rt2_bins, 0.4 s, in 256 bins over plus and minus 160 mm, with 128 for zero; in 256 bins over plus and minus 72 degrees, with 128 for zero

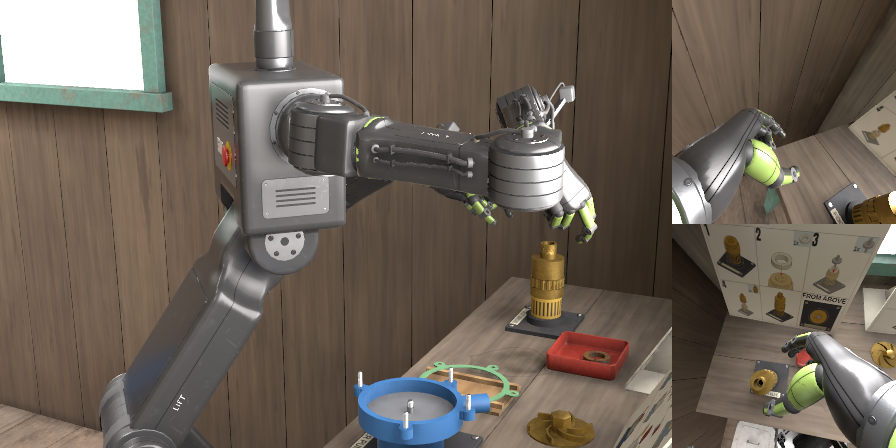R 462 -158 217, 18 62 -77, 52 -72 -46, 85, tips 15 -3 125, 23 97 126, 7 97 126, -10 40 66, -22 39 59. L 482 105 150, 44 -57 -69, -80 -60 -2, 32, tips 15 -14 124, 15 -80 125, 6 -44 74, -10 -40 66, -22 -39 60. Base. Camera -317 -1534 641, 26 93 -27, 96 -28 -2

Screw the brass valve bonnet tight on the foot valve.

0 126 121 134 132 127 126 30 128 128 128 128 128 128 128 128 128 128 128 128 128 128 128 128 128 128 128 128 128 169 128 128 128 128 128 128 128 128 128 128 128 128 128 128 128 128 128 128
